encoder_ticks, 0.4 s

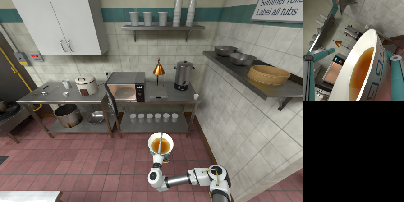R joints 85 31 -116 116 -15 -101 -66, 691 -84 160, 98 -19 -4, -4 1 -100, 140, tips 0 -76 199, 66 38 200, -66 38 200. Torso joints 323. Base. Head 0 36. Camera 115 -7 984, 81 0 -59, 0 -100 0
3012,2397,723,3371,1881,897,1302,140,0,-76,199,66,38,200,-66,38,200,323,0,0,2048,2048,2459

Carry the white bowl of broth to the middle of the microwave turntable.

3013,2398,726,3374,1885,898,1300,125,0,-77,199,61,35,200,-61,34,201,324,17,-4,2056,2048,2459
